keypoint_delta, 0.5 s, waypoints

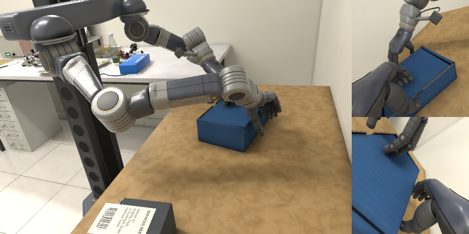R 216 428 716, 33 95 1, 44 -16 88, 64, tips 15 7 125, 21 87 125, 4 86 125, -13 87 121, -27 89 109. L 101 395 840, -2 98 -20, -67 14 73, 48, tips 15 -15 125, 21 -78 126, 4 -79 126, -12 -79 122, -27 -81 110. Base. Camera 1246, -6 46 88, 99 12 0

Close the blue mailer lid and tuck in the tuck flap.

R501497499502500504498501496t500500500i500500500m500500500r500500500l500500500 L501502499499499500493503506t500500500i500500500m500502501r500501500l500500500 B500500499
